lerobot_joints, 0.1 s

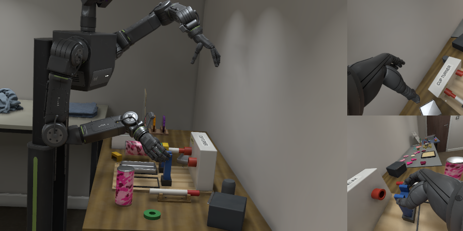R joints -7 11 -30 117 -47 -70 126, 477 -150 132, 77 25 -58, 31 -95 1, 34, tips 12 16 104, 17 62 105, 4 63 106, -11 60 102, -23 57 92. L joints 132 24 -113 97 92 -69 71, 549 53 475, 0 0 -100, -100 0 0, 81, tips 13 10 103, 18 -89 104, 3 -90 105, -11 -90 102, -24 -88 86. Torso joints 841. Base. Camera 844 -1643 624, -23 95 -22, 96 25 9
{"right_j1.pos": -7.4, "right_j2.pos": 11.4, "right_j3.pos": -29.5, "right_j4.pos": 117.3, "right_j5.pos": -46.6, "right_j6.pos": -69.8, "right_j7.pos": 126.2, "right_grip.pos": 42, "right_thumb_x.pos": 11.9, "right_thumb_y.pos": 16.3, "right_thumb_z.pos": 104.3, "right_index_x.pos": 17.5, "right_index_y.pos": 62.4, "right_index_z.pos": 105.4, "right_middle_x.pos": 3.8, "right_middle_y.pos": 63.0, "right_middle_z.pos": 105.8, "right_ring_x.pos": -10.7, "right_ring_y.pos": 60.3, "right_ring_z.pos": 101.8, "right_little_x.pos": -23.2, "right_little_y.pos": 57.3, "right_little_z.pos": 92.1, "left_j1.pos": 131.9, "left_j2.pos": 24.5, "left_j3.pos": -112.9, "left_j4.pos": 96.8, "left_j5.pos": 92.2, "left_j6.pos": -68.9, "left_j7.pos": 71.0, "left_grip.pos": 100, "left_thumb_x.pos": 12.6, "left_thumb_y.pos": 10.3, "left_thumb_z.pos": 103.3, "left_index_x.pos": 17.7, "left_index_y.pos": -89.1, "left_index_z.pos": 104.2, "left_middle_x.pos": 3.3, "left_middle_y.pos": -89.6, "left_middle_z.pos": 105.2, "left_ring_x.pos": -10.5, "left_ring_y.pos": -90.1, "left_ring_z.pos": 102.1, "left_little_x.pos": -23.7, "left_little_y.pos": -87.9, "left_little_z.pos": 85.7, "t1.pos": 840.7, "forward.pos": 0.0, "left.pos": 0.0, "turn_left.pos": 0.0}

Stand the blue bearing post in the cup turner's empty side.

{"right_j1.pos": -7.7, "right_j2.pos": 11.5, "right_j3.pos": -29.6, "right_j4.pos": 116.4, "right_j5.pos": -47.0, "right_j6.pos": -68.9, "right_j7.pos": 127.3, "right_grip.pos": 24, "right_thumb_x.pos": 15.6, "right_thumb_y.pos": 53.0, "right_thumb_z.pos": 89.4, "right_index_x.pos": 17.4, "right_index_y.pos": 40.1, "right_index_z.pos": 99.2, "right_middle_x.pos": 4.1, "right_middle_y.pos": 48.5, "right_middle_z.pos": 100.4, "right_ring_x.pos": -10.1, "right_ring_y.pos": 58.1, "right_ring_z.pos": 101.6, "right_little_x.pos": -23.1, "right_little_y.pos": 57.1, "right_little_z.pos": 92.1, "left_j1.pos": 131.9, "left_j2.pos": 24.5, "left_j3.pos": -112.9, "left_j4.pos": 96.8, "left_j5.pos": 92.2, "left_j6.pos": -68.9, "left_j7.pos": 71.0, "left_grip.pos": 100, "left_thumb_x.pos": 12.6, "left_thumb_y.pos": 10.3, "left_thumb_z.pos": 103.3, "left_index_x.pos": 17.7, "left_index_y.pos": -89.1, "left_index_z.pos": 104.2, "left_middle_x.pos": 3.3, "left_middle_y.pos": -89.6, "left_middle_z.pos": 105.2, "left_ring_x.pos": -10.5, "left_ring_y.pos": -90.1, "left_ring_z.pos": 102.1, "left_little_x.pos": -23.7, "left_little_y.pos": -87.9, "left_little_z.pos": 85.7, "t1.pos": 840.6, "forward.pos": -0.1, "left.pos": 0.0, "turn_left.pos": 0.0}
